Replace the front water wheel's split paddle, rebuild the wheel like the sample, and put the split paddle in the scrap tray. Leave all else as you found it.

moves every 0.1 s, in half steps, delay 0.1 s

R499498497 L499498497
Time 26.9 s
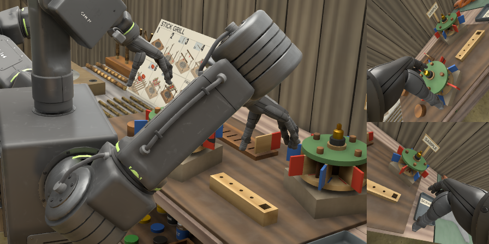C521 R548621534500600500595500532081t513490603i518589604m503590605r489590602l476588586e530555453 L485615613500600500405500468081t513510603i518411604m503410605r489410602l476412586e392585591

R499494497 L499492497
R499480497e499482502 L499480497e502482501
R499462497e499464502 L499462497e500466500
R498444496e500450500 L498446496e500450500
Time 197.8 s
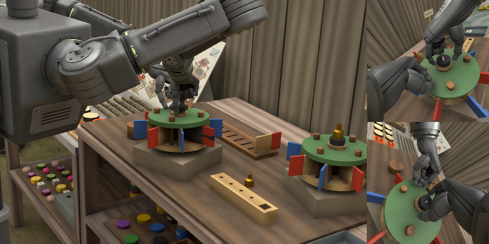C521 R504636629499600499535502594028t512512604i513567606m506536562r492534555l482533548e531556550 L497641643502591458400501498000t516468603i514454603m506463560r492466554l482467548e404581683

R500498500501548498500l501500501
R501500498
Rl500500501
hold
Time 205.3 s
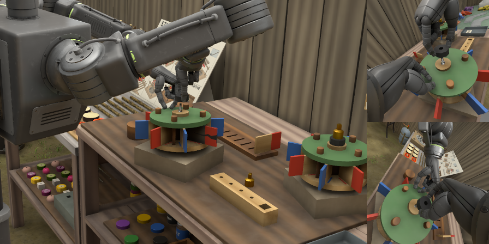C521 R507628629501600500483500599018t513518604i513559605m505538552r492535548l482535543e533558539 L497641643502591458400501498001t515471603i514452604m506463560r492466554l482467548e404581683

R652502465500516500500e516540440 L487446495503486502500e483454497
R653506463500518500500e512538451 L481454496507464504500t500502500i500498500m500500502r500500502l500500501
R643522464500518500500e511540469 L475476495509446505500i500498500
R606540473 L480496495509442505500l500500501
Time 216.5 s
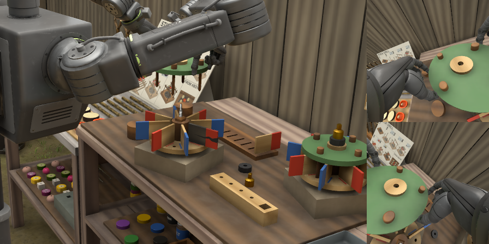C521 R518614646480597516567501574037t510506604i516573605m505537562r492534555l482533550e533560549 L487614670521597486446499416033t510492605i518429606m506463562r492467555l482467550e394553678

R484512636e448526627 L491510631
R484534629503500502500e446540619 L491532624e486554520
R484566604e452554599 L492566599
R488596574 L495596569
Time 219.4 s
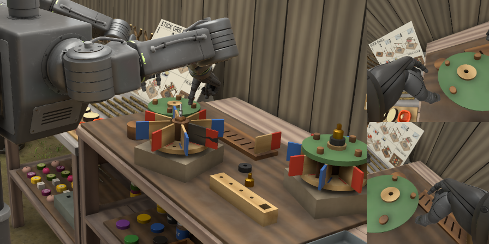C521 R519647677479596518566501575043t512502604i513577605m505537562r492534555l482533550e521581580 L482646705520597486446500416041t512497604i513424605m506463562r492467555l482467550e389578684

hold
R499498495 L499496497
R501498494 L500496496
R501498494 L500496496
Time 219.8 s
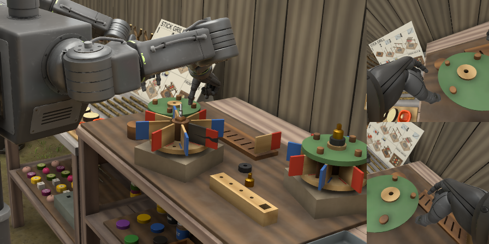C521 R518646677479596518566500575043t512502604i513577605m505537562r492534555l482533550e522581580 L482646705520597486446500416042t513498604i513424605m506463562r492467555l482467550e389578684

hold
hold
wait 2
Rt501498500i500503500m500500508r500499503
Rt501493500i502508500m499510527r500498517l501497509
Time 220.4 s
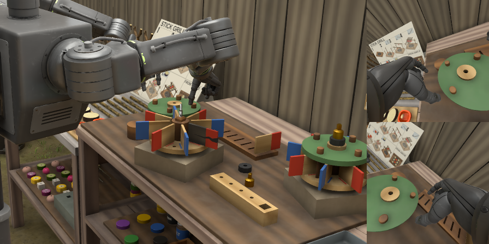C521 R519646677479596518566500575043t512502604i513577605m505537563r492534556l482533550e522581579 L482646705520597486446500416042t513498604i513424605m506463562r492467555l482467550e388578684

Rt501490500i504511500m498534540r497521542l500506530
Rt500490499i504509499m499546532r497549543l496532540
Rm499542516r498552527l493556525
Rm500524503r500537506l494545508
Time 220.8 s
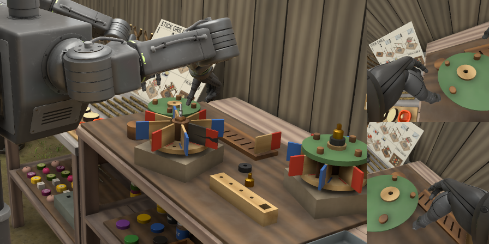C521 R519646677479596518566500575077t513491604i517589604m504573605r489563602l481548588e522581579 L482646705520597486446500416042t513498604i513424605m506463562r492467555l482467550e389578684

Rm500511500r501517498l498524496
Rr500508499l500509495
R499474495t500509501i500495501m500495499r500496499l501490503 L500480496t500495500i500506500
R499426490t500515501i500490501m500488500r500489500l500489504 L501442491t500490500i500511500e498470496
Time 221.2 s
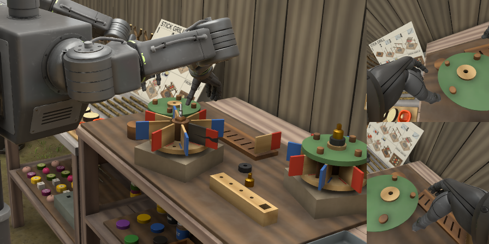C521 R519646677479596518566501575081t512490603i517589604m503589605r489589602l477584588e522581579 L482646705520597486446500416042t513498604i513424605m506463562r492467555l482467550e389578684

R499388469500498500500t500515501i500488501m500488500r500489500l500488503 L505412475500504500500t500488500i500513500
R496382431500494500500t500512500i500488500m500488500r500489500l499497500 L510402450498510499500t500490500i500511500
R493408392500490500500t500512500i500489500m500488500r500488500l499501499e545432401 L515418426498516499500t500491500i500505500
R494446363500488500500t500506500i500489500m500488500r500489500l499503498 L523444405498522496500t500499500i500503500
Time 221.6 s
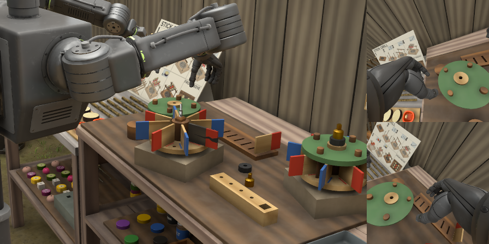C521 R518629670479596518565500576055t513507604i517574606m503574605r489575602l478568593e525572573 L483633701521597485443500418022t513486605i513438605m506463562r492467555l482467550e387572683

R493478348498486499500t500505500i500496500m500495500r500495500l499503498 L525468392498526496500t500498500
R494494342498486499500t500503500i500495500m500496500r500496500l499503498 L528486387496528495500t500497499i500505499e522488499
R492500341498484499500t500504500i500499500m500499500l499498498 L527492384495528497500t501481495i502519494m500500498r500499498l500500498e529486498
R491502340497484501500t501500500i500498500m500498500l500503499 L528494382495528497500t500497500i500502500m499500500r500499500l501500500e536486498
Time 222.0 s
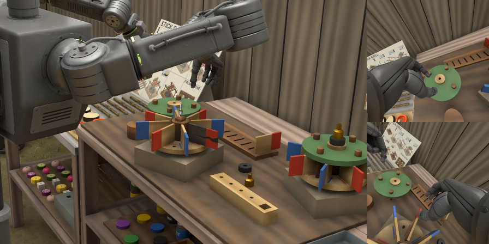C521 R517625645480596516559499581040t513514605i517566606m503565605r489566602l477568593e533565551 L487627682520596481431500427016t513481604i513442605m506463562r492467555l482467550e388569683

R489526355497486501500t500502500i500498500l500500498 L527494381495528497500t500503501i499494502r500500501l500500501e540492498
R491568387497490501500t500499500l500500499 L527494381496528495500m500500501l500500501e543494497
R494586427i500499500 L527494384496526495500e549494496
R498566464497496501500l500498500 L526496386496526495500i500499500e555492492
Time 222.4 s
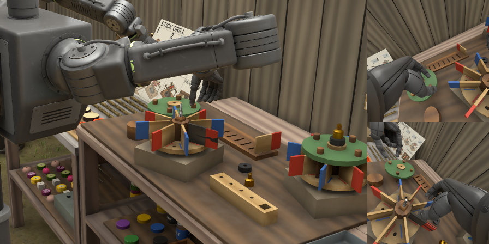C521 R516631622479597515553499585037t513515605i517564606m504564605r489565602l477567592e537568528 L492626662518595476420500439016t513480604i513441606m505463562r492466556l482467550e394567682

R496530486l500499500 L530498388495524497500
L533500387495522497500
R497500498t500501500 L539504388497516498500
L548510392e596500474
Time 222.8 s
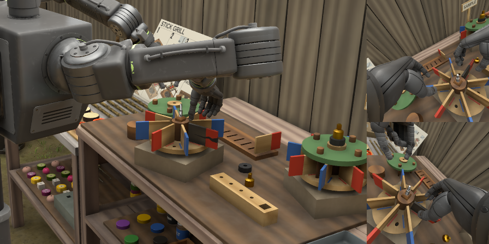C521 R516637619478597513552500585038t513514605i517564606m504564605r489565602l477566592e538572525 L498626642516594471413500451016t513481604i513441606m505463562r492466556l482467550e405566681

L546512411
L530508444
hold
hold
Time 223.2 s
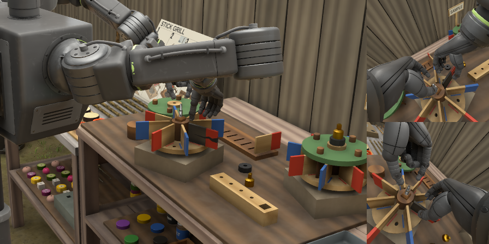C521 R516637619478597513552500585037t513515605i517564606m504564605r489565602l477566592e538572525 L505628628515594470412500453017t513481604i513441606m505463562r492466556l482467550e419566676

hold
hold
hold
hold
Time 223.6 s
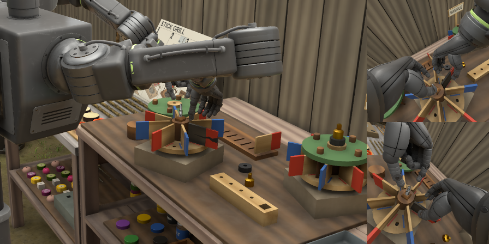C521 R516637619478597513552500585037t513515605i517564606m504564605r489565602l477566592e538572525 L505628628516594470412500453017t513481604i513441606m505463562r492466556l482467550e420566676

R499500502 L498500503
L498502503
hold
R497500501
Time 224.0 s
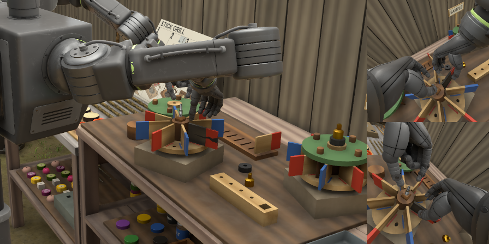C521 R516637620478597513552500585037t513515605i517564606m504564605r489565602l477566592e538572525 L505628629516594470412500453017t513481604i513441606m505463562r492466556l482467550e420567676

hold
hold
R497528501500498500500t500502500i500497500m500498500r500497500l500499500 L498534499500498500500t500499500
R499556502500496500500t500505500i500494500m500495500r500495500l500496500 L497568501500496500500
R499568502500494500500m500495500r500495500l500496500 L497582501
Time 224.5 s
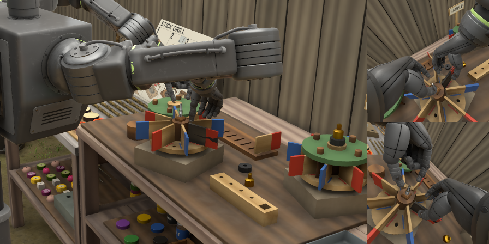C521 R516640620478597513552500586035t513516605i517562606m504563605r489563602l477566592e538573526 L505631629516594470412500453016t513481604i513441606m505463562r492466556l482467550e420567677

R499558502t500505500i500495500m500495500r500495500l500496500 L497570501498496499500e511548504
R498542499t500501500i500498500m500499500l500496500 L497550498
R497528498t500506499i500496499m500498500 L497534498
R497516498t500501500i500499500m500499500 L497518498501500498500
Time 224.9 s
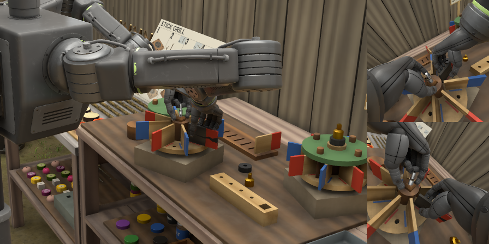C521 R516650620478597513549500587025t513520605i517557606m504558605r489558602l477560592e539579528 L505642629517594470413500451016t513480604i513441606m505463562r492466556l482467550e422576677

R498508499t500505499i500497499m500498499
Rt500499500i500501500m500499500 Li499501500
hold
Lt498501501
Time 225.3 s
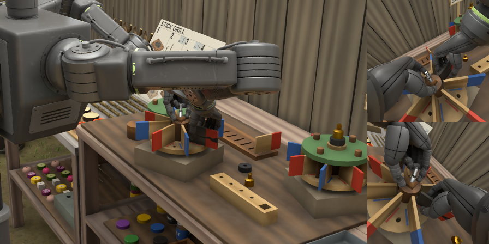C521 R516651620478597513550500587020t513523604i517555605m504557605r489557602l477559592e539581528 L505643629518594470413501451015t514480604i513440605m505463562r492466556l482467550e422577677

R500498500t500501500i500498500m500498500r500497500l500497500 Lt498499501i499503500
Rt500504500i500496500m500495500r500494500l500495500 Lt499496500i500505500
Rm500495500l500495500 Lt500494499i501507499r500500499
Rt500503500i500496500m500495500r500494500l500495500 Lt501480494i503521493m500500498r500500498l500500498
Rt500503500i500496500m500495500r500494500l500494500 Lt502468487i505532486m500500497r500500497
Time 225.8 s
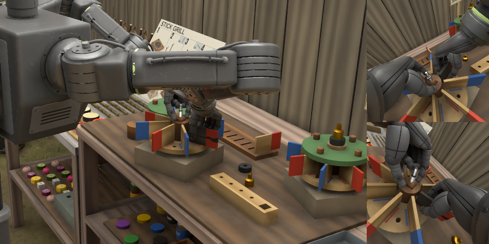C521 R516651620478597513550500587015t513525604i517553605m504553605r489552602l477555592e539581528 L505642629517594470413501451015t514480605i513441606m505463562r492466556l482467550e422577677

Rt500503500i500496500m500495500r500494500l500494500 Lt502468486i505530485l501500498
Rt500503500i500496500m500495500r500494500l500494500 L499512497t500474489i504525488m500500497r500500498l501499498
Rt500503500i500495500m500495500r500495500l500494500 Lt498480492i503519492r500500498
Rt499504500i500495500m500494499 Lt497486495i502514495m500500497r500500498l500500498
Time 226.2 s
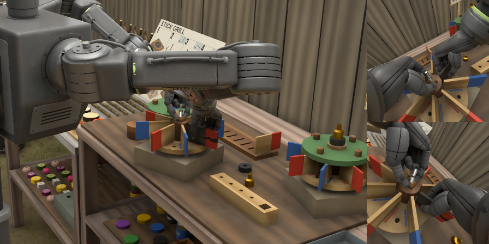C521 R516651620478597513550500587007t513528604i517549605m504547606r489546603l476548592e539581528 L505643629518594470413501451006t517474603i513448604m506463559r492466553l483467548e422577677

Rm500499499 Lt496492498i502509498r500500498l500500498
Rt500506498i500496498m500498498r500497499l501497500 Lt495497500i501503500m500500499r499499499
Rt502519492i500490495m500495497 Lm500500501l500499500
Rt504530484i499484492m500491496r501495498 Lt497496499m500500502r500499501l500500501
